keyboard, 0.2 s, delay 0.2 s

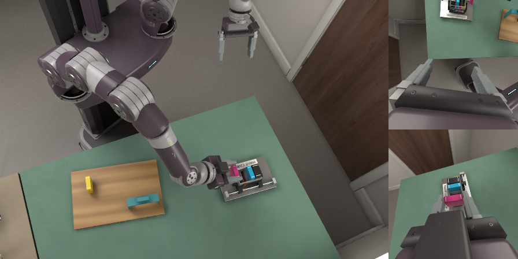R 242 1097 356, 78 58 23, 29 0 -96, 45. L 233 953 717, 7 90 -43, -98 -1 -18, 94. Base. Camera 1234, 9 91 41, 100 -10 0

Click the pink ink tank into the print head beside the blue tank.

R> d6 f10 w2 x10
